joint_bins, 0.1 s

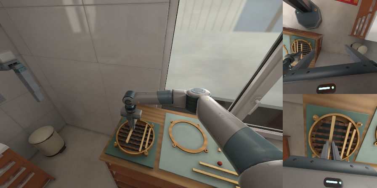R joints 80 11 -96 86 -99 81 96, 600 27 118, -1 0 -100, -34 -94 1, 11. L joints 128 67 -99 109 113 -110 45, 475 426 499, 0 0 -100, 0 100 0, 128. Torso joints 801. Base. Camera 143 -3 741, 80 -6 -59, -7 -100 0

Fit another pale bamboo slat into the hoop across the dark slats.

125 126 127 124 126 126 127 0 128 128 128 128 128 128 128 255 128 128 128 128
